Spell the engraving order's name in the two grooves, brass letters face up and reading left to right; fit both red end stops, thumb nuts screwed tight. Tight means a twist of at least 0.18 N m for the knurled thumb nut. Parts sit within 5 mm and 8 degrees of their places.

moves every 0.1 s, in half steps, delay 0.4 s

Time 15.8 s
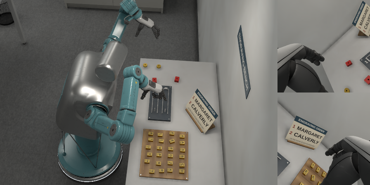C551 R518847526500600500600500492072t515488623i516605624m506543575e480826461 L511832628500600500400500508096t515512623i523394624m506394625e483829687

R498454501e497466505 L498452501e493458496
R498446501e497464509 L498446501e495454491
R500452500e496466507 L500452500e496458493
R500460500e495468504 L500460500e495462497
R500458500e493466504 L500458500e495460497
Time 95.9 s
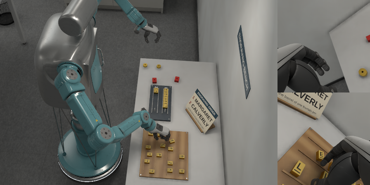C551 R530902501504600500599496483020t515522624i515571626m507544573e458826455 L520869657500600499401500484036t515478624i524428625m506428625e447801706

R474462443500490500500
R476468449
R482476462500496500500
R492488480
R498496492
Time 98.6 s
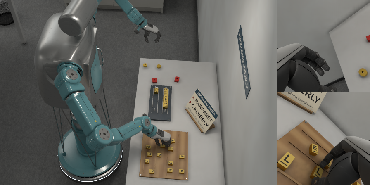C551 R532906494504600498599496484014t515526624i515566626m507544574e456827454 L520869657500600499401500484036t515478624i524428625m506428625e447801706

Rt501513496i502487496
R499498502t501514496i502487496m500500497
R500480506m500500497
R499462517m500500497
R498460549500498500500m500500497e519488507
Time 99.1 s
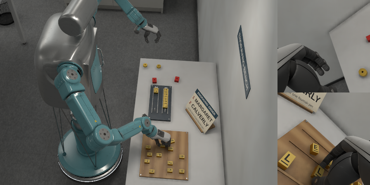C551 R532906494504600498599496484011t515527624i515563625m506544572e456827455 L520869657500600499401500484036t515478624i524428625m506428625e447801706

R496470583e534502523
R493484602m500500497e541518540
R491492609500498500500e544526549
R491494609m500500497e545526558
R491494609502498501500e544526564
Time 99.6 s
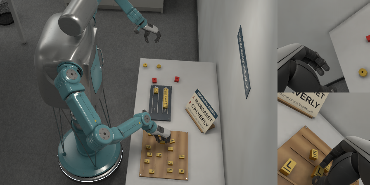C551 R531900501504600498599496485011t515528624i515563625m506544568e460826456 L520868657500600500401500484036t515478624i524428625m506428625e447801706

R492494611502496501500m500501498e542526569
R491496609e540524576
R493496609500498500500e537522581
R493496609500496500500e534520586
R491500609e527520590
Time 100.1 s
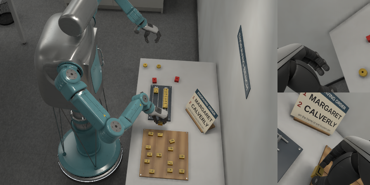C551 R529897531504600499599496487011t515528624i515563625m506544564e471833472 L520868657500600500401500484036t515478624i524428625m506428625e447801706

R491504609502498499500e522518594
R492508607502498499500e516514595
R493510600e509512593
R493510581500498500500
R494512556
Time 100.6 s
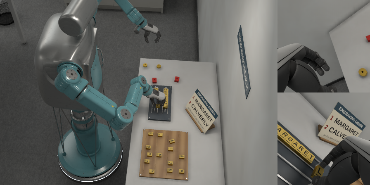C551 R527897560503600499599497489012t515528624i515563625m506545563e480839496 L520869657500600500401500484036t515478624i524428625m506428625e447801706

R498508528
hold
hold
hold
hold
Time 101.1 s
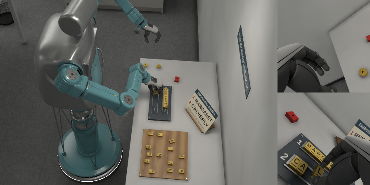C551 R525900582503600499599497490012t515528624i515563625m506545563e480841514 L520869657500600500401500484036t515478624i524428625m506428625e447801706

R500510500
R501518502
R501520504
R501518504
R501514504
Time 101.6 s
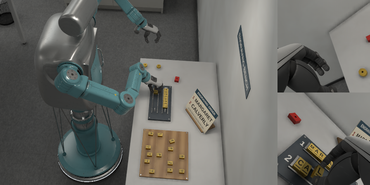C551 R525900582503600500599497491012t515528624i515563625m506545563e480841514 L520869657500600499401500484036t515478624i524428625m506428625e447801706

R499510504
hold
R501502502
hold
R500500500
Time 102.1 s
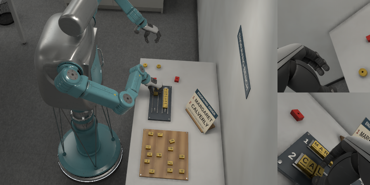C551 R525905583503600500600497491012t515528624i515563625m506545563e479843515 L520869657500600500401500484036t515478624i524428625m506428625e447801706

Rt501510498i501490497
Rt500503499i500497499
R500498500t500499500i500501500
Rt500499500i500501500
R499496498t500498500i500502500
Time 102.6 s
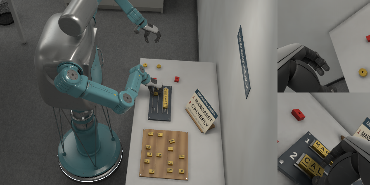C551 R525905583503600500599497491012t515528624i515563625m506545563e479843516 L520869657500600499401500484036t515478624i524428625m506428625e447801706

R498478488t500498500i500502500
R498462471t500495500i500506500m500500502e512484463
R494464439t500497500i500505500m500501504e509482433
R489476409m500499506e498486404
R487486393t501500500m500500506e487488393
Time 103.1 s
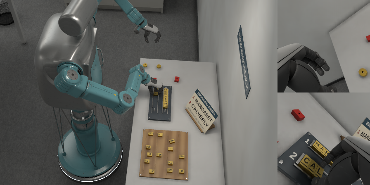C551 R525905583503600500600497491015t514525624i515566626m506545563e479843516 L520869657500600499401500484036t515478624i524428625m506428625e447801706

R487492389500500500500e478486392
R487496389m500500502e471482396
R487500389m500500502e464480400
R487504389e457478404
R486504389m500500502e451474408
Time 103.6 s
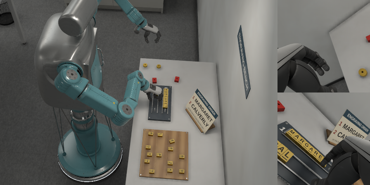C551 R523897559504600500599496491021t515522624i515571626m506545570e478839490 L520869657500600499401500484036t515478624i524428625m506428625e447801706

R486504389e445470414
R487504389e440466420
R487506389m500499501e436464427
R487506389e436462434
R487506389e435460442
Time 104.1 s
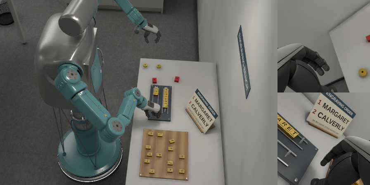C551 R519898529504600500599496491021t515522624i515572626m506544573e465832465 L520869657500600499401500484036t515478624i524428625m506428625e447801706

R487504389e434460449
R488504391e437462458
R488508397e444466467
R491514421
R495520449500498500500
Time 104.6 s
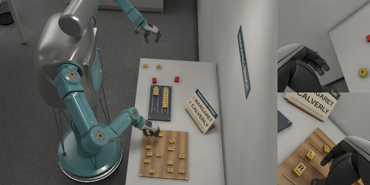C551 R516899502504600500600496491020t515522624i515572626m506543574e452824450 L520868657500600499401500484036t515478624i524428625m506428625e447801706

R497514476
hold
R500500500
hold
R501502502
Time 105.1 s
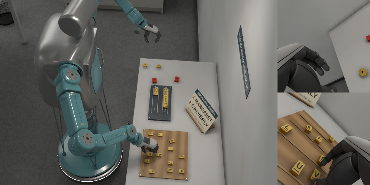C551 R513902481504600500600496492020t515522624i515572626m506543574e439817443 L520869657500600499401500484036t515478624i524428625m506428625e447801706

R501510502
R502520501t500502500i500497500
R502520501t500504500i500494500
R500514500t500504500
R500508500t500504500i500494500
Rt500503500i500494500
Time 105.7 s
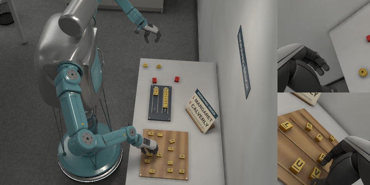C551 R514904481504600500600496492020t515523624i515571626m506543574e440818443 L520869657500600499401500484036t515478624i524428625m506428625e447801706

R500502500t500501500i501494500
Rt500503499i501495498
Rt500509498i501491497m500500497
Rt501514497i501488496
R501498502t501513497m500500497
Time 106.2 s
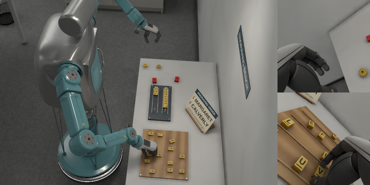C551 R514906481504600500600496492013t515526624i515564626m506543574e440819444 L520869657500600499401500484036t515478624i524428625m506428625e447801706

R500480506t501513497i502487496m500500497
R503464516m500500497
R508464546m500500497
R510472581
R512482601m500500497e555526529
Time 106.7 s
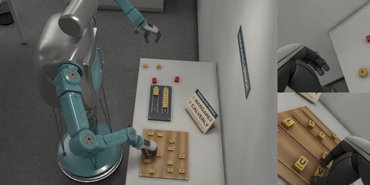C551 R514905481504600500600496492011t515527624i515563625m506544570e440819443 L520869657500600500401500484036t515478624i524428625m506428625e447801706

R513492607e564530539
R513496607e567536549
R511496607m500501497e565538556
R513494607e563538563
R513494607e561536569
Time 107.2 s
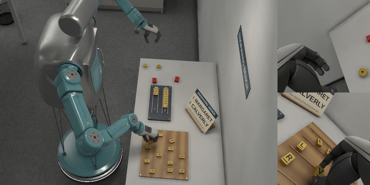C551 R516899499504600500600496492011t515527624i515563625m507544566e446821447 L520869657500600500401500484036t515478624i524428625m506428625e447801706

R511496605e559534576
R511496607e556530581
R513496607500502500500e551526587
R513498607e545524593
R513500605e537520595
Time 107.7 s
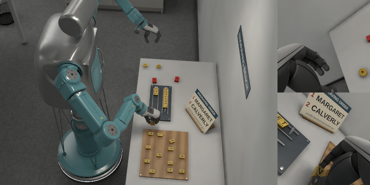C551 R519898531504600500600496492012t515527624i515563625m507545563e467833466 L520869657500600500401500484036t515478624i524428625m506428625e447801706

R511502605e531518597
R510504603e525516597
R510508597e516512595
R509512577e509508577
R506512555
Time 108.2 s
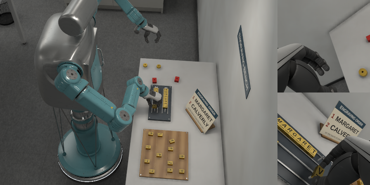C551 R523897559503600500599497491012t515527624i515563625m507545563e478839491 L520869657500600500401500484036t515478624i524428625m506428625e447801706

R504508526
R502502508
hold
hold
R500508500
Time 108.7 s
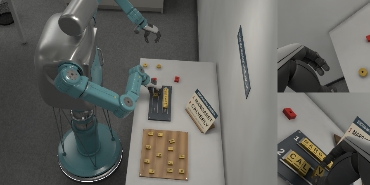C551 R525900578503600500600497491012t515527624i515563625m507545563e480841509 L520869657500600500401500484036t515478624i524428625m506428625e447801706

R502518501
R501520504
R500518506
R500514506
R501512504
hold
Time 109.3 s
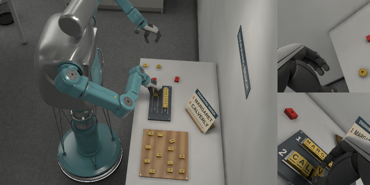C551 R525903578503600500599497491012t515527624i515563625m507545563e480842510 L520869657500600500401500484036t515478624i524428625m506428625e447801706

hold
hold
Rt501510498i501491498
R500500500t500503499i500497499
Rt500499500i500501500
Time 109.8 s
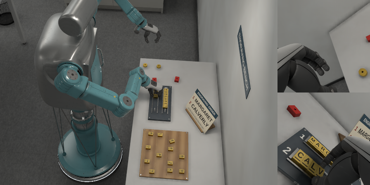C551 R525905579503600500600497491012t515527624i515563625m507545563e479843511 L520869657500600500401500484036t515478624i524428625m506428625e447801706

R501496498t500499500i500501500
R503478489t500498500i500502500
R506460473t500498500i500502500
R515462439500498500500t500496500i500506500m500500502e510476436
R522476408500494500500t500498500e502472410
R526486392500488500500m500498507e492472398
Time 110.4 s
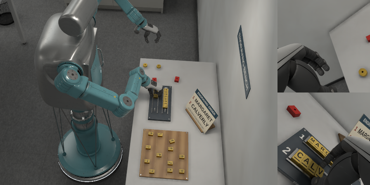C551 R525904578504600500600496491015t515525624i515565626m507545563e479842510 L520869657500600499401500484036t515478624i524428625m506428625e447801706

R527492389500484500500m500498508e483470396
R527498389500482500500m500499507e476470401
R528502391500480500500m500500502e470468409
R527504389500480500500m500501502e467466418
R527504389501478502500
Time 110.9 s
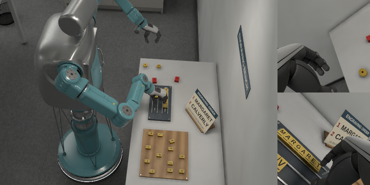C551 R530897557504600500600496497020t515523624i515571626m507543568e480837493 L520869657500600499401500484036t515478624i524428625m506428625e447801706

R527504389500478500500
R527506389500480500500m499500501
R528508391500482500500
R526510398500484500500m500500501e487464471
R520516421500490500500
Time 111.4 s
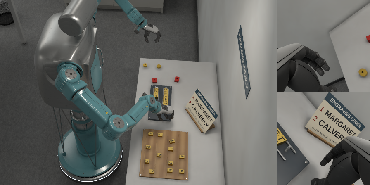C551 R538898525504600501598496518020t515522624i515571626m507543573e470826465 L520869657500600499401500484036t515478624i524428625m506428625e447801706

R514518448500496500500
R508514477
hold
hold
R498500501
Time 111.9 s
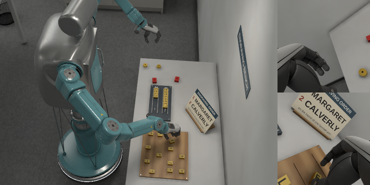C551 R544902502504600502596496529020t515522624i515571626m506543574e466820459 L520869657500600499401500484036t515478624i524428625m506428625e447801706

R498502501
R498510501500498500500
R497518503t500503500i500496500
R499520502t500505500i500494500
R501516502i500494500
